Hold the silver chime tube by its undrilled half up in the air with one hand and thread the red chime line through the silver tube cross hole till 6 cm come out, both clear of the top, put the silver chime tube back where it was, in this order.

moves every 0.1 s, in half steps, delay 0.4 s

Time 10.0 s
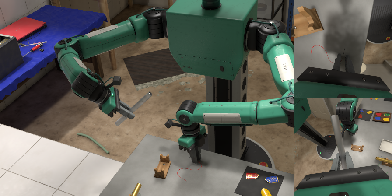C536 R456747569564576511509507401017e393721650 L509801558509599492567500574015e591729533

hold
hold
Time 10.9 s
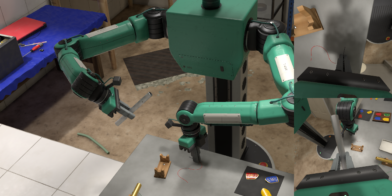C536 R456747568564576511509507401017e393721650 L509801558509599492567500574002e591729533

L490442499500510508500
L487428496501514511500
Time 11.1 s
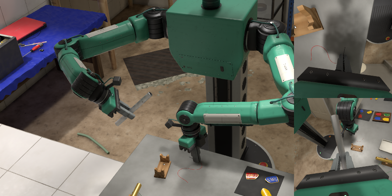C536 R456747568564576511509507401017e393721650 L509801558509599492567500574002e591728533

L481420494499522516500
L475418492495528522500
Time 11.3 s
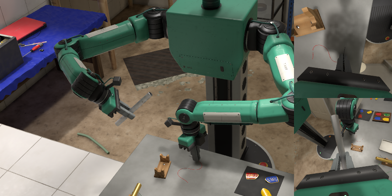C536 R456747568564576511509507401017e393721650 L509797558508599491568501573002e591727533

L471418491494534525500
L469418491494538527500
